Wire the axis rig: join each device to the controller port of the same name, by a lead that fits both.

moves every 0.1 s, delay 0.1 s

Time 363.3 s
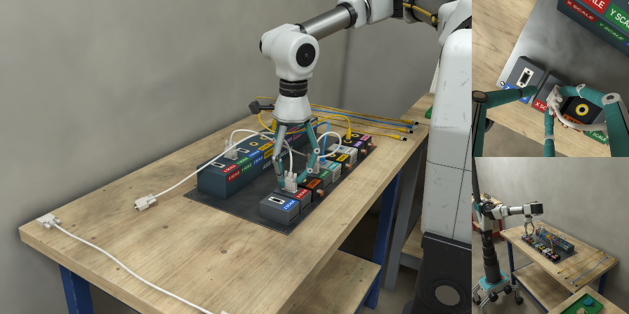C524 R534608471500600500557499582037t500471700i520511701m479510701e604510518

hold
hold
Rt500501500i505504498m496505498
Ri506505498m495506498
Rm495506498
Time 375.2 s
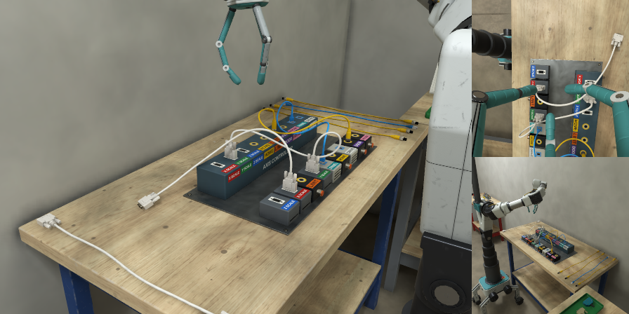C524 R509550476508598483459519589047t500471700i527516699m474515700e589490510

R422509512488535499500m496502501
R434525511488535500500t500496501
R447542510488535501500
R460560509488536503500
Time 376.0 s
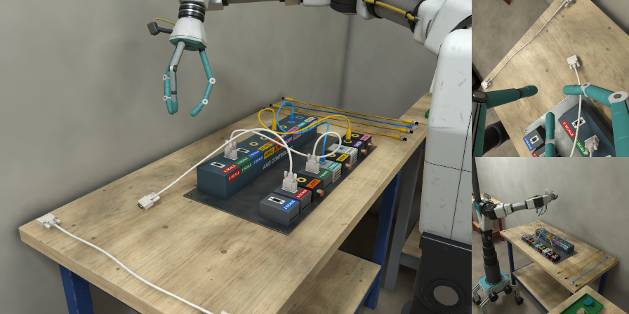C524 R471573481486589458529545585046t500470700i526514699m475514700e571508510

R483574500490532507500
R487568496491530507500
R490562492493527507500
R492549492494521506500
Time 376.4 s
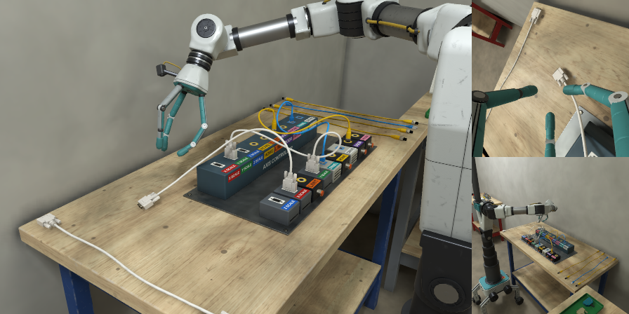C524 R463596481465583456552556564046t500470700i526514699m475514700e577522514

R495535493496515505500
R497520495498509503500
R499509496499505502500
hold
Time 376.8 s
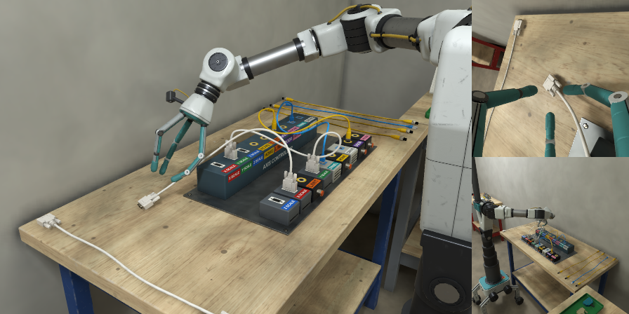C524 R460610480452578460560562550046t500470700i526514699m475514700e581530515

R500500499
hold
hold
R496502496
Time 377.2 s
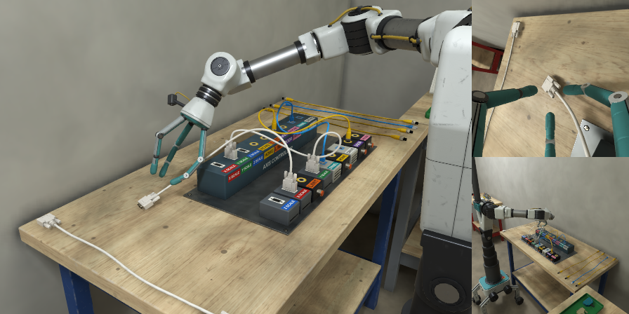C524 R460610480451578461561563548046t500470700i526514699m475514700e582530515

R492506492
R486511487
R481515484
R481517483
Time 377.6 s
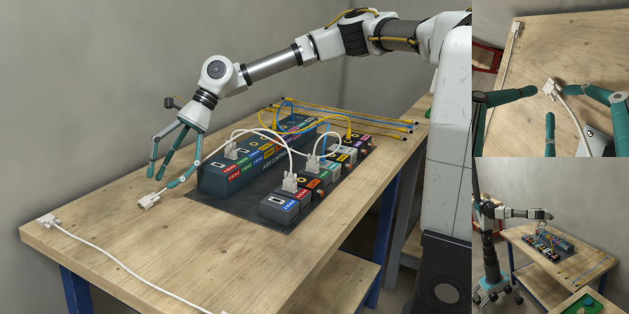C524 R457613478451578460561563548046t500470700i526514699m475514700e580531514

R482518485
R487516489
R492514492
R496510495e495505498
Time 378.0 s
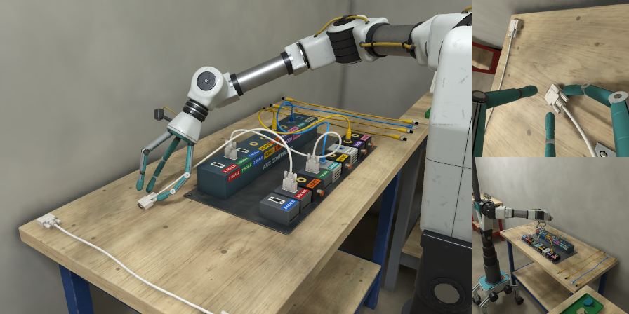C524 R452619474451578460561563548046t500470700i526514699m475514700e573535511

R498507496
R500504498
R500501499
hold
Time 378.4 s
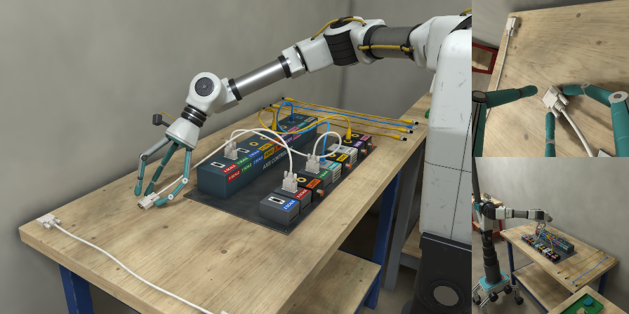C524 R451621473451578461561563548046t500470700i526514699m475514700e571536511

hold
Ri486492500m514492500
Ri479488494m522488494
Ri478488493m522487493
Ri476491492m524491492
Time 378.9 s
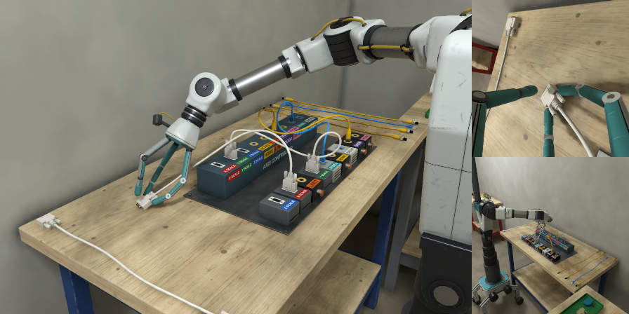C524 R451621473451578461561563548037t500470700i521508700m480508700e571536511

Ri477496494m523496494
Ri477498494m523498494
hold
hold
hold
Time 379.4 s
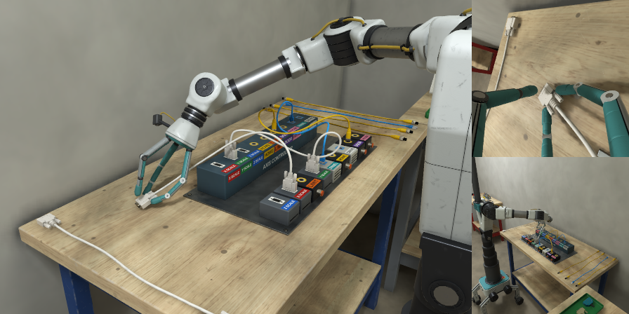C524 R451621473451578461561563548034t500470700i520505699m480505699e571536511

hold
hold
R501498498
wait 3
R500493498501500499500
R500486498502500498500
R499477498503500497500
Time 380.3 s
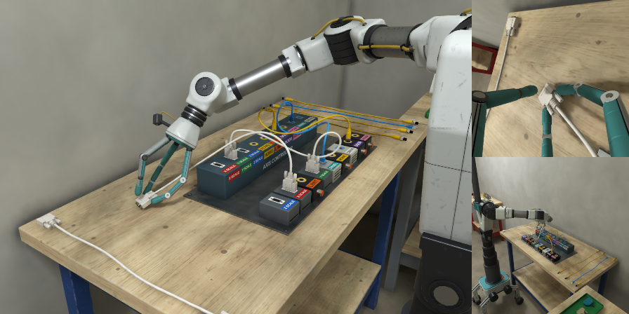C524 R451621473451578461561563548034t500470700i520505699m480505699e571536511

R500472497503500496500
R499471498503500496500
R499474498503500497500
R500483498
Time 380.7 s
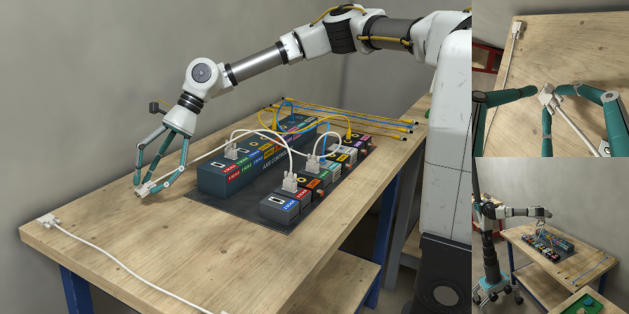C524 R451613473454581463563559550034t500470700i520505699m480505699e570529511

hold
hold
hold
hold
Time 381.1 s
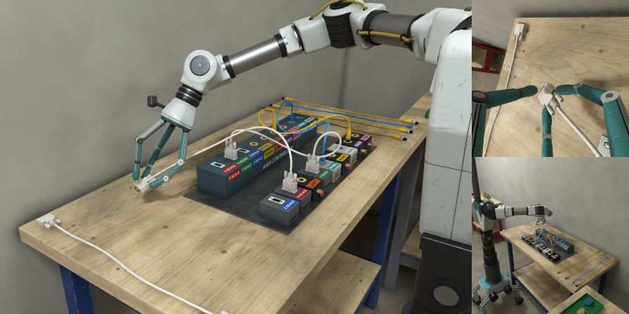C524 R451610473455582464564558551034t500470700i520505699m480505699e569526511

R501492499502499497500
R503484499505498493500
R505470500510496488500
R508459500515495483500
R511451501519494479500
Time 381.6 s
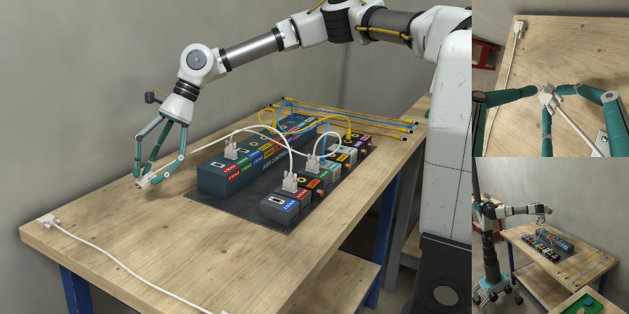C524 R452607473460585467566552555034t500470700i520505699m480505699e567521509

R513446501521493477500e462440465
R514445502522493476500e461443459
R514445501523493476500
R516447502524493476500
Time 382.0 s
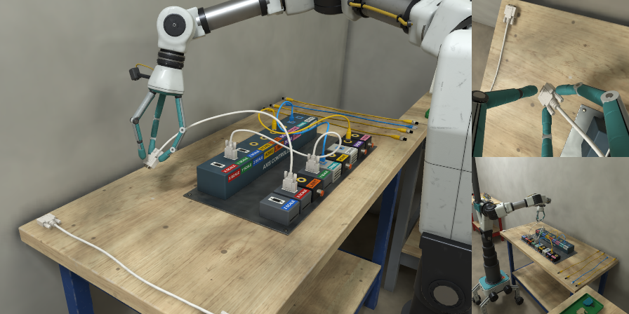C524 R457593475483597483570524567034t500470700i520505699m480505699e556503500

R519452502524492477500
R528464506525492478500e476474464
R539477510525493478500e485481474
R549493516525493479500e492485483
